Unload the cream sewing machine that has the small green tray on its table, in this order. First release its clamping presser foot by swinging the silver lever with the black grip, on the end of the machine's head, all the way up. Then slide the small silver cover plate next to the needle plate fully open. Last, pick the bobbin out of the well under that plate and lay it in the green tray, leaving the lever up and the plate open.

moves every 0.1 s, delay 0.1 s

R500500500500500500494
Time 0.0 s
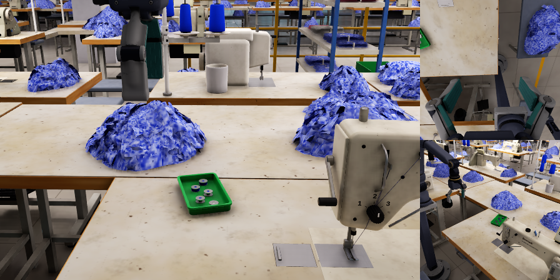C520 R481528371500600500497500400096e413446356

R504505504500500499500
R511512510500500497484
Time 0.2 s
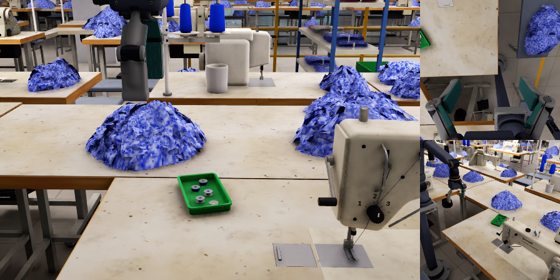C520 R482528371500600500497500400096e413446356

R519520517500500495500
R525526522500500494476
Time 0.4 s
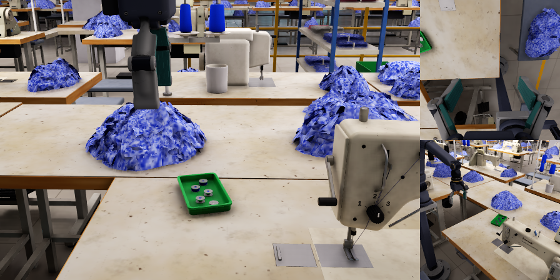C520 R485531374503600500497500400091e415446357

R528529525500500493500
R529531526500500492480
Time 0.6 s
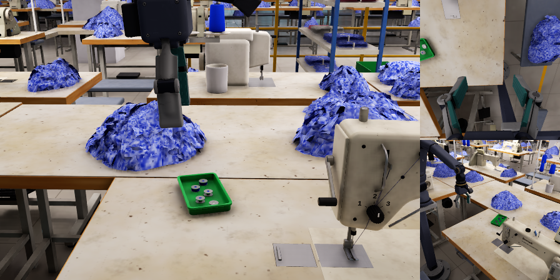C520 R491538380507600500497500400075e421448359

R530531527500500492500
R530531527500500492486
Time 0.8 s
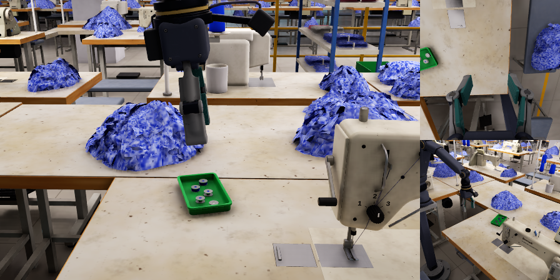C520 R497545385513599499497500400059e427451362

R530531526500500491500
R530531526500500491483
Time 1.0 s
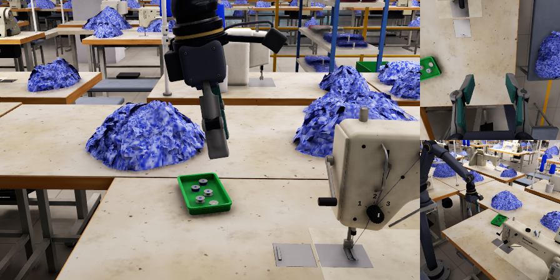C520 R504552391519598499497500400053e434454366

R530530526500500492500
R529530526500500492489
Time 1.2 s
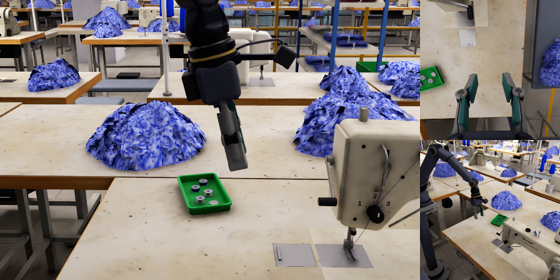C520 R510559397524597499497500400041e439459371

R525526523500500493500
R521521518500500494500
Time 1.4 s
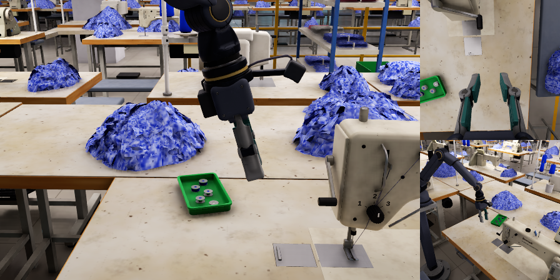C520 R516565403529596499497500400033e445464377

R514513512500500496500
R506505505
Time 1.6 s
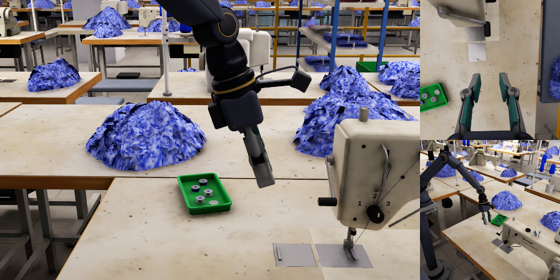C520 R520569406533595498496500400033e448469381

hold
R500500499
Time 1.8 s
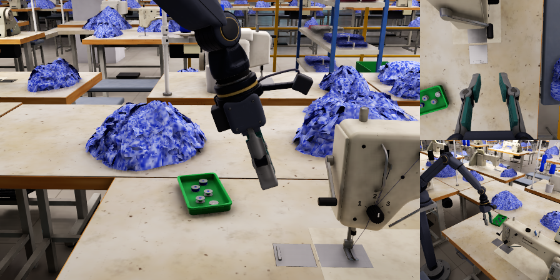C520 R521570407533594498496500400033e449471383

hold
R507504499
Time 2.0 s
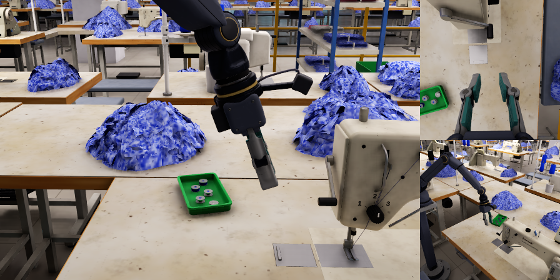C520 R521570407534594499497500400033e448471383

R518510499
R527516498
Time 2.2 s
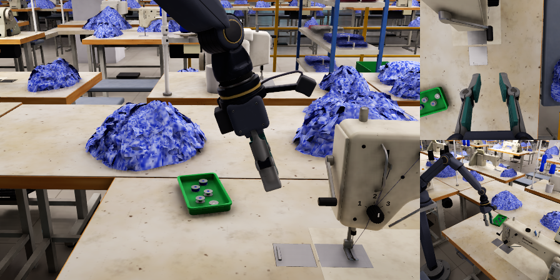C520 R523571407534594498496500400033e449472383

R532520497
R532520498
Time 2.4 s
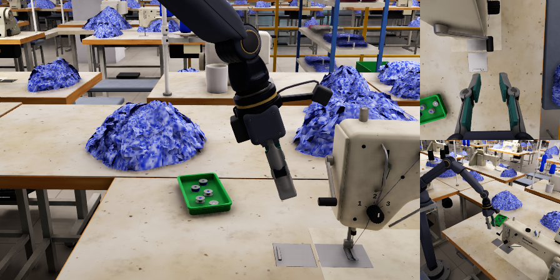C520 R530575406533594498496499400033e454477383

R529518498501500499467
R523514498
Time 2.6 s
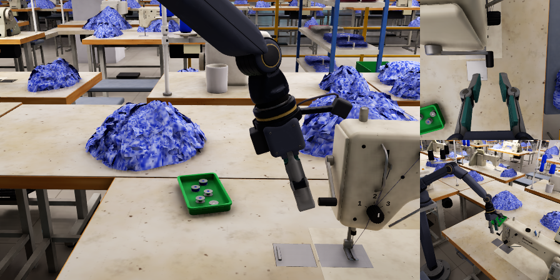C520 R537580406533594499497500400033e459484382

R517510499500499499500
R510506500
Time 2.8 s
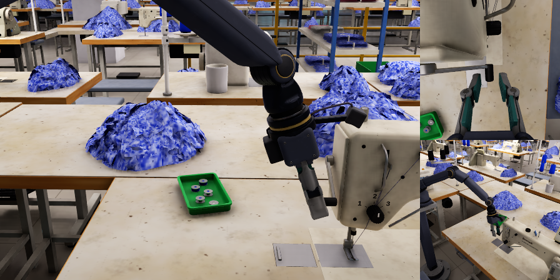C520 R542582406534594499497500400030e463489382

hold
R501500500
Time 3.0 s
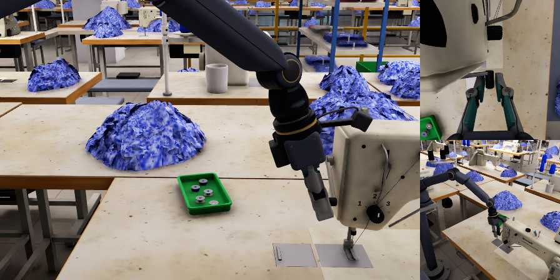C520 R543584405534594499497500400015e464492382

hold
hold
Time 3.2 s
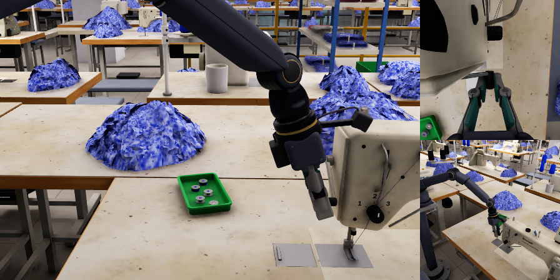C520 R543584405534594499497500400013e464492382

hold
R500495497
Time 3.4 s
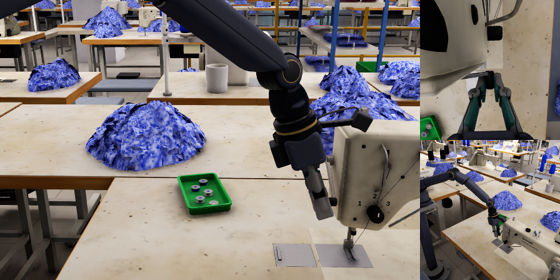C520 R543584405534594499497500400012e464492382

R500489495
R500483493
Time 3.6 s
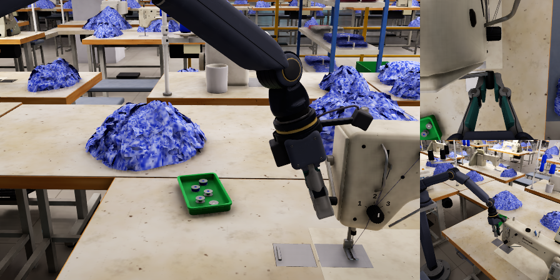C520 R543582405534594499497499400012e464492381

R500480493
R500477496
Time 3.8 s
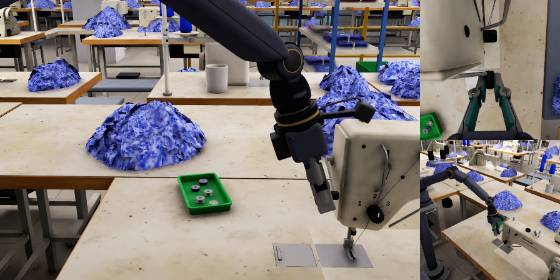C520 R543578403534594499497500400012e464489380

R500476498
R501475502
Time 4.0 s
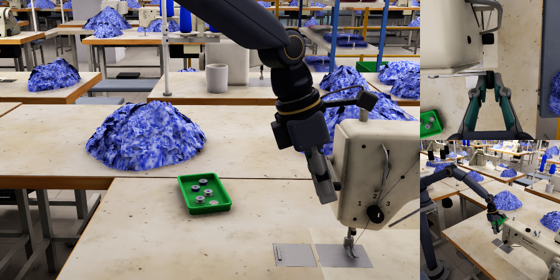C520 R543574402534594498498499400013e463486379

R501476504
R501477507
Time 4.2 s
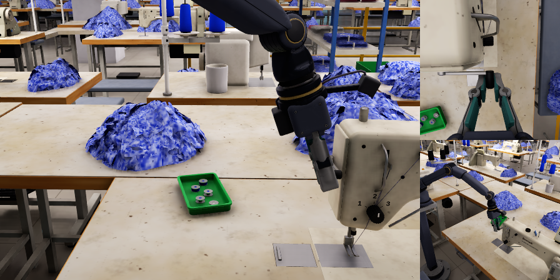C520 R543568403534594498497499400013e461484379

R501481509
R501485509
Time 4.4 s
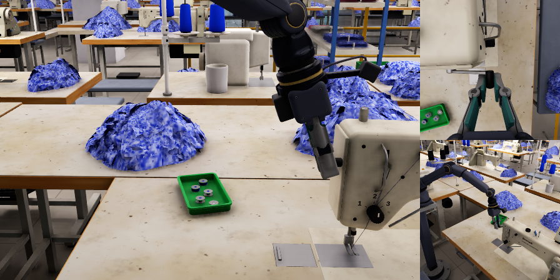C520 R543564404534594498497499400013e460483379

R501492507501500499516
hold
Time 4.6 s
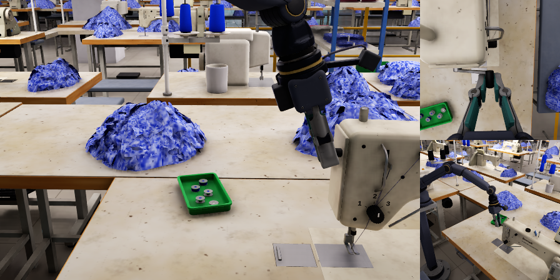C520 R543561405534594498497499400012e460482379

hold
hold
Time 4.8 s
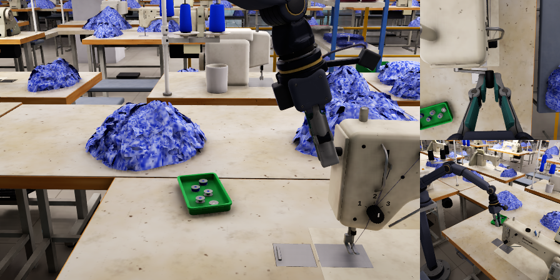C520 R543561405534594498497499400012e460482379

hold
hold
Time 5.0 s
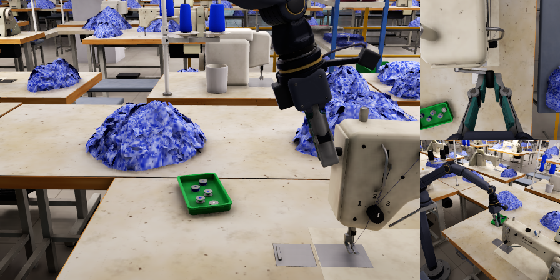C520 R543561406534594498497499400017e460482379

hold
hold
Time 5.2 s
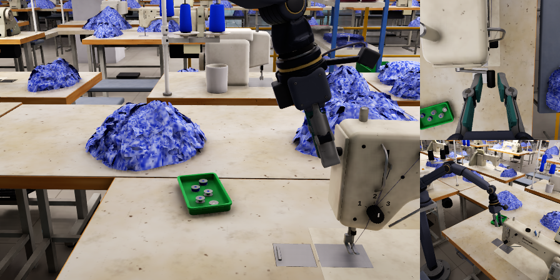C520 R543561406534594499497500400029e459482379

hold
hold
R488502502
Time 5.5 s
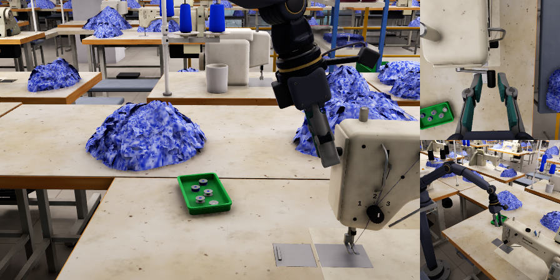C520 R543561406534594499497500400028e459482379

R477504503
R473509505500501501497
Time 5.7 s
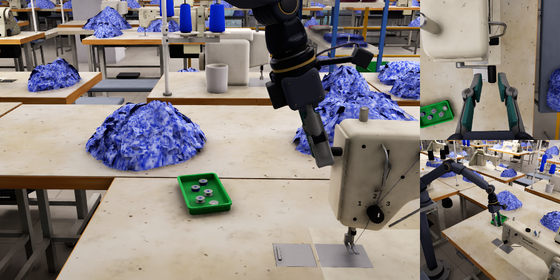C520 R540561407534594499498500400029e458480379

R475517507500500503488
R485528510500500505500
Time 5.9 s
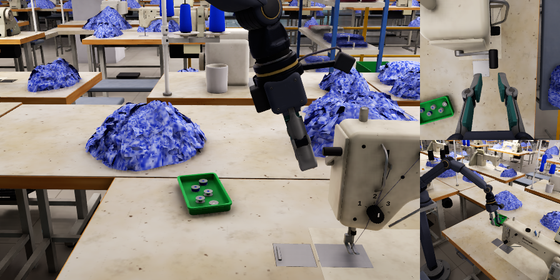C520 R534563408533594499497500400029e455476380

R496538512500500506481
R501543513501500507500
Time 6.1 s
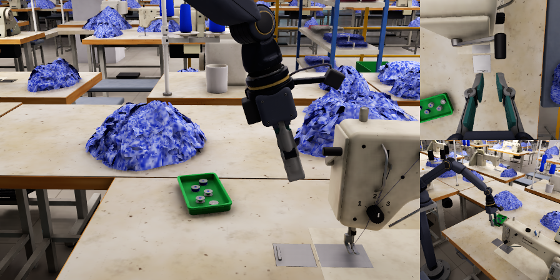C520 R532570410530596499497500400019e455478382

R502544513501500507485
R502544511500500506500
